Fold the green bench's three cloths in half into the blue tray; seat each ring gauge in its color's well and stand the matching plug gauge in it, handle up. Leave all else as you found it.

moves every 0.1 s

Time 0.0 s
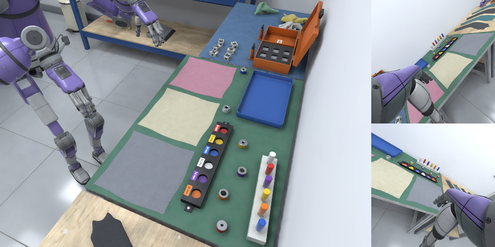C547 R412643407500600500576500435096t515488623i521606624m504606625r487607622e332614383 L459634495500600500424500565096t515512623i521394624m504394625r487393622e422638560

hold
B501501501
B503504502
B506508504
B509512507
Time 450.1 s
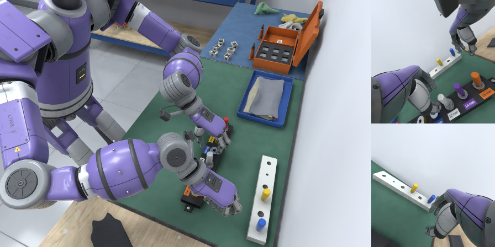C547 R522658324507600498592493461034t515522624i524571625m507572626r490540566e423616315 L518656372507600497408508539035t515478624i524428625m506428625r490460566e500625457

R521499493 L508495517500501500500
R522499493499500500500 L509496521500502500500e506495524
R522500493 L511498526500503500500
R521500493 L513499528500503501500
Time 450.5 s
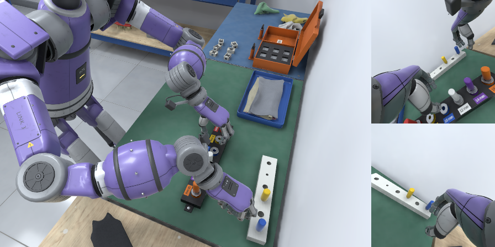C547 R531658321506600497592493461034t515522624i524571625m507572626r490540566e431615319 L522655381508600497409508541035t515478624i524428625m506428625r490460566e502624467

R522500493 L514500530500504501500
R522500492500500500500 L514500531500504500500
R522500493 L513500531500504500500
R520500493 L513500531500504500500e499490535
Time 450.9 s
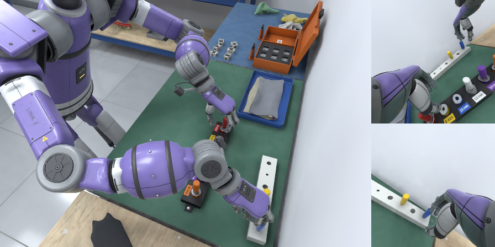C547 R539658319506600497592494461034t515522624i524571625m507572626r490540566e439613323 L527655392507600496412508546035t515478624i524428625m506428625r490460566e501622482

R518500494 L513500531500504501500
R514501495 L514500531501503501500
R510502497 L513500530500503500500
R507502497 L514500530500504500500
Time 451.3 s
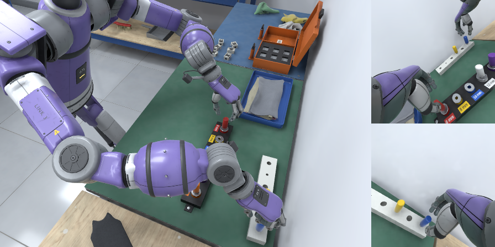C547 R546659316506600497592494461034t515522624i524571625m507572626r490540566e445612327 L533655406507600496414508551035t515478624i524428625m506428625r490460566e500618496

R505502498 L514500531500504500500
R504501500 L514500531500504500500
R502501499 L513500531500504500500
L512501529500504501500
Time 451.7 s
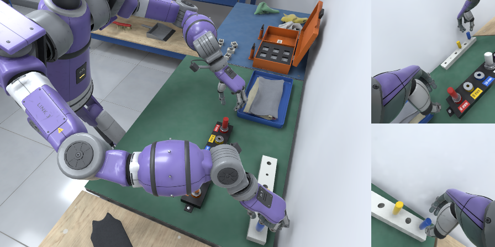C547 R548659316506600497592493461034t515522624i524571625m507572626r490540566e447612329 L539655419506600496418508556035t515478624i524428625m506428625r490460566e496613508

L512501528500503500500
L511503524500503500500e492487519
L509505521500503500500
L508506517
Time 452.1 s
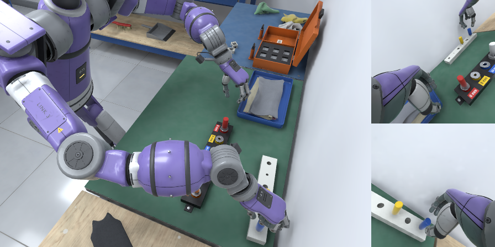C547 R548659316506600497592493461034t515522624i524571625m507572626r490540566e447611329 L543656429506600496420507560035t515478624i524428625m506428625r490460566e492608516

L506506514500501500500
L504504509500501500500
L502502505500501500500
L501501502
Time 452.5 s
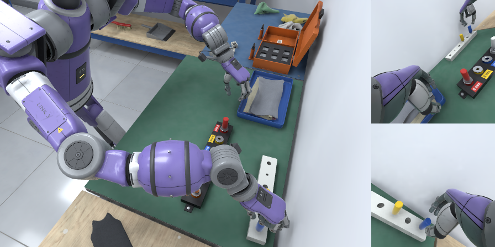C547 R548659316506600497592493461034t515522624i524571625m507572626r490540566e447612329 L545658434506600496421507561035t515478624i524428625m506428625r490460566e491607519

hold
hold
R500501500
R500502500
R500505501
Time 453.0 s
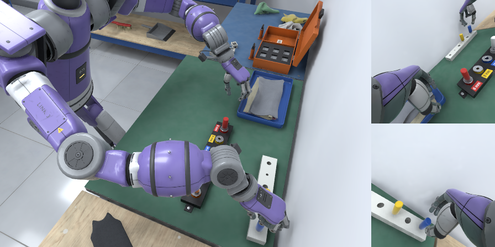C547 R548660316506600497592493461034t515522624i524571625m507572626r490540566e447612329 L545658434506600496421507561035t515478624i524428625m506428625r490460566e491607519

R500507501
R500508500
R500509500
R501510500
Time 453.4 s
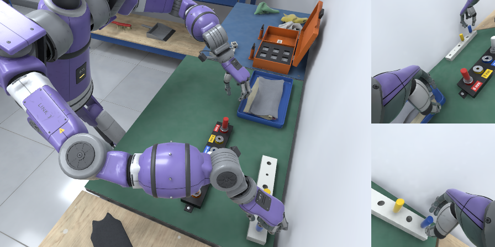C547 R548663316506600497592493461034t515522624i524571625m507572626r490540566e447613330 L545658434506600496421507561035t515478624i524428625m506428625r490460566e491607519

R501510500
R500509500
R500509500
R500508500
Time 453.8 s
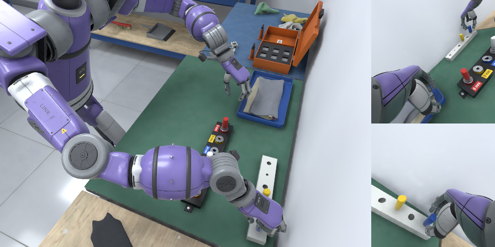C547 R548667316506600497592493461034t515522624i524571625m507572626r490540566e448614331 L545658434506600496421507561035t515478624i524428625m506428625r490460566e491607519

R500508500t500501500i500499500m500499500
R500505500
R500503500
hold
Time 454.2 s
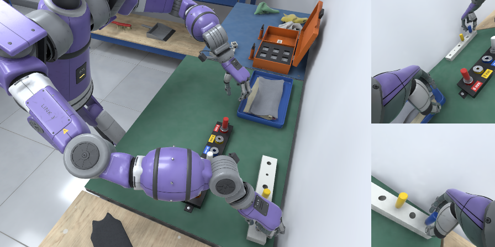C547 R548669316506600497592493461033t515523624i524571625m507571626r490540566e448615332 L545658434506600496421507561035t515478624i524428625m506428625r490460566e491607519

Rt500502500i500499500m500498500
Rt501506499i499496499m500496499r500500499
Rt500504500i500496500m500496500r500501500
Rt500503500i500498500m500498500
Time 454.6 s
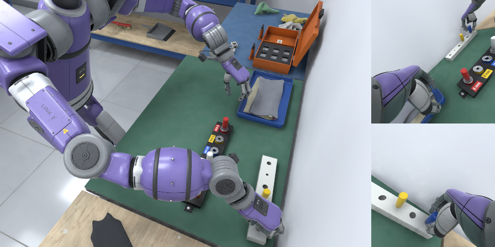C547 R548669316506600497592493461025t515527624i523567625m507568625r490540565e448615332 L545658434506600496421507561035t515478624i524428625m506428625r490460566e491607519

Rt500499500m500499500r500500501
Rt500502500i500499500m500498500
Rt500506499i499496500m500496499r500500498
Rt500500501i500499500m499500500r500500499
Rt500503499i500498499m500497499
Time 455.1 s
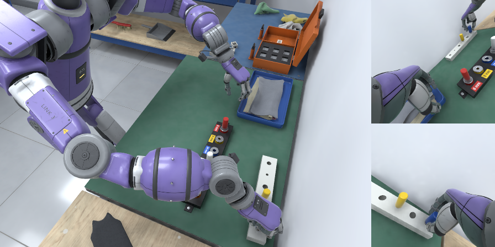C547 R548669316506600497592493461020t515530624i523565625m506565625r490540565e448615332 L545658434506600496421507561035t515478624i524428625m506428625r490460566e491607519

Rt500499500i501500500m500500501r500500501
Rm500501500
Rt500504500i500498500m500499500r500500499
Rt500502501i500497500m500497500r500500501
Rt500502500i499498500m500497500r500499500
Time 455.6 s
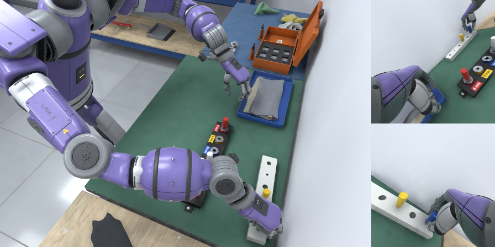C547 R548669316506600497592493461016t515532624i524563625m506563625r490540565e448615332 L545658434506600496421507561035t515478624i524428625m506428625r490460566e491607519

Rt501507498i499496499m500495499r500500498
Rt501511496i499495498m500495497
Rt501511496r500500497
Rt501511497i499494499m500494498r500500497
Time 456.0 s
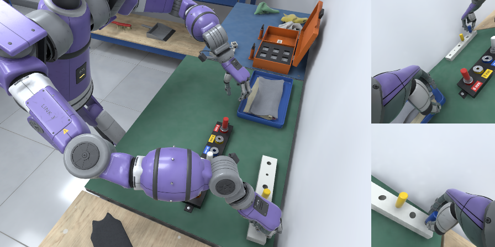C547 R548669316506600497592493461012t516534623i524562625m506561624r490540563e448615332 L545658434506600496421507561035t515478624i524428625m506428625r490460566e491607519

hold
Ri499493498r500500497
Rr500500497
hold
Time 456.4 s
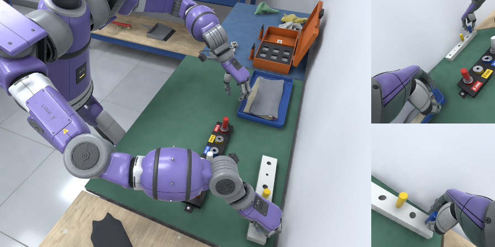C547 R548669316506600497592493461012t515534624i524561625m507561625r490540560e448615332 L545658434506600496421507561035t515478624i524428625m506428625r490460566e491607519

Rt501512496i499495498r500501498
hold
hold
Rr500501499
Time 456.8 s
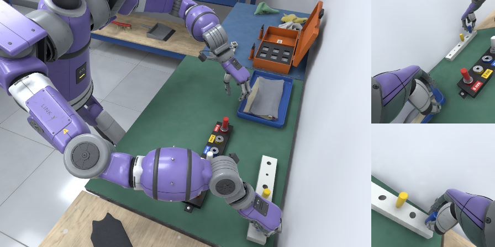C547 R548669316506600497592493461012t516534624i524561625m507561625r490542557e448615332 L545658434506600496421507561035t515478624i524428625m506428625r490460566e491607519

hold
hold
Rr500501499
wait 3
R500499500
R500497500
R500495500
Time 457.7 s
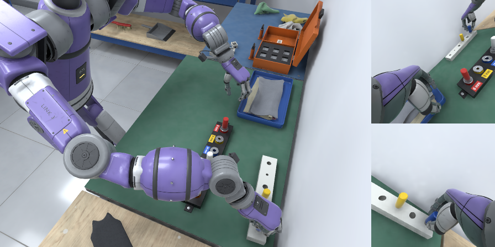C547 R548668316506600497592493461012t516534624i524561625m507561625r490543556e448615332 L545658434506600496421507561035t515478624i524428625m506428625r490460566e491607519

R500494500
R500494500
R500494500
R500494500
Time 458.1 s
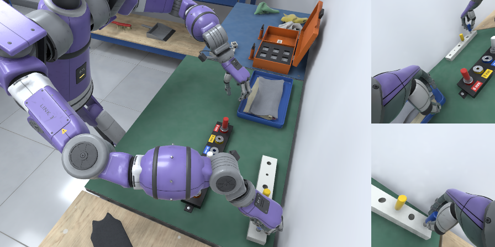C547 R548666316506600497592493461012t516534624i524561625m507561625r490543556e448614331 L545658434506600496421507561035t515478624i524428625m506428625r490460566e491607519

R500494500
R500493500
R500494500
R500494500
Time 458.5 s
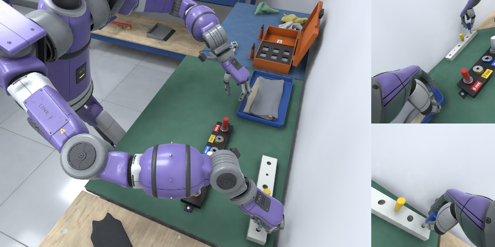C547 R548664316506600497592493461012t516534624i524561625m507561625r490543556e447614330 L545658434506600496421507561035t515478624i524428625m506428625r490460566e491607519

R500494500
R500494500
R498494501
R495495503e494497493
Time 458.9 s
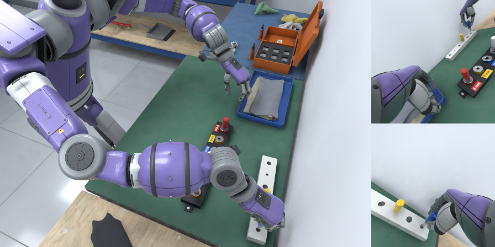C547 R548661316506600497592493461012t516534624i524561625m507561625r490543556e447613329 L545658434506600496421507561035t515478624i524428625m506428625r490460566e491607519

R490496505
R486497507
R483498512
R483498516
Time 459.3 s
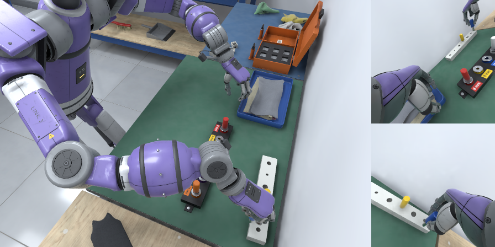C547 R541660320507600497592493461012t516534624i524561625m507561625r490543556e441614325 L545658434506600496421507561035t515478624i524428625m506428625r490460566e491607519

R485498521
R488499525t500511496
R491499529
R492500531
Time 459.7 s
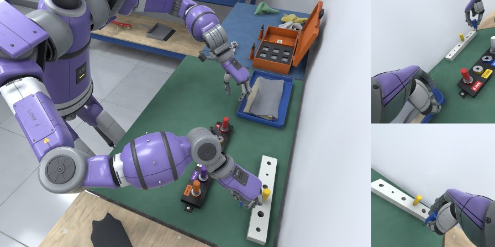C547 R536659331507600497592493461012t515534623i524561625m507561625r490543556e437616324 L545658434506600496421507561035t515478624i524428625m506428625r490460566e491607519

R493500533
R494500533
R497500534e507503507
R499500535
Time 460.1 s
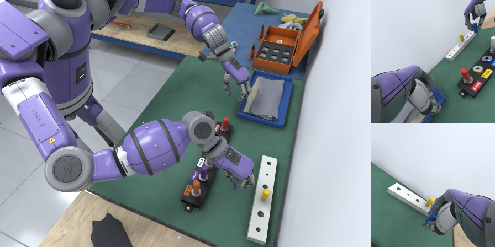C547 R534659345506600497592493461012t515534623i524561625m507561625r490543556e438619326 L545658434506600496421507561035t515478624i524428625m506428625r490460566e491607519

R501500535
R502500537
R503500537
R503500536
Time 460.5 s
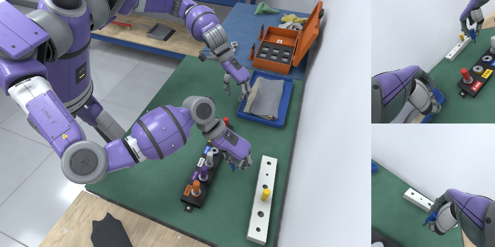C547 R535659360506600497592493461012t515534623i524561625m507561625r490543556e444621332 L545658434506600496421507561035t515478624i524428625m506428625r490460566e491607519

R501500535
R498501533e510503513
R493501528
R489501524
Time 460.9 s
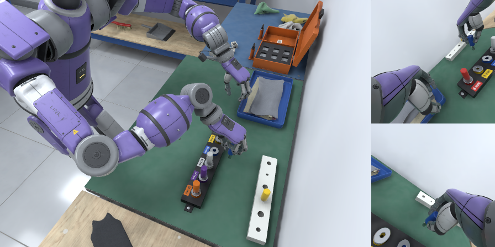C547 R534660372506600497592493461012t515534623i524561625m507561625r490543556e448623338 L545658434506600496421507561035t515478624i524428625m506428625r490460566e491607519

R486501521
R485502517
R486502512
R488503509
